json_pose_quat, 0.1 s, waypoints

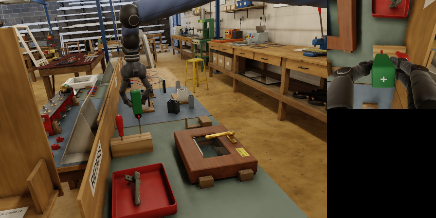R 970 -319 180, 2 3 -100, 92 39 3, 35, tips 0 -28 176, 15 30 178, -15 31 178. Base. Camera 616 600 494, 23 -91 -35, -97 -21 -9
{"arm": {"position": [0.970, -0.319, 0.180], "rotation": [0.002, -0.551, -0.834, -0.018], "gripper": 0.035, "thumb": [0.000, -0.028, 0.176], "index": [0.015, 0.030, 0.178], "middle": [-0.015, 0.031, 0.178]}, "base": [0.000, 0.000, 0.000]}

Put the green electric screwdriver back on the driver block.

{"arm": {"position": [0.976, -0.313, 0.154], "rotation": [0.000, -0.546, -0.838, -0.013], "gripper": 0.020, "thumb": [0.000, 0.002, 0.163], "index": [0.015, 0.005, 0.170], "middle": [-0.015, 0.004, 0.169]}}
